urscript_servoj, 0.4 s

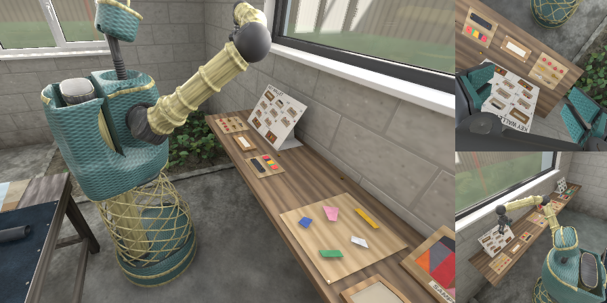R joints 140 35 71 100 131 96 -120, 628 -99 468, 0 0 -100, 0 100 0, 112. Torso joints 598. Base. Camera -141 -1060 733, 48 66 -57, 81 -58 1
servoj([2.4472, 0.6170, 1.2340, 1.7437, 2.2887, 1.6668, -2.1025])
rq_move(0)
set_torso([0.598])
set_base([0.000, 0.000, 0.0000])

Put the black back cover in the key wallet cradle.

servoj([2.4464, 0.6143, 1.2335, 1.7416, 2.2877, 1.6672, -2.1028])
set_base([0.008, -0.001, -0.1265])
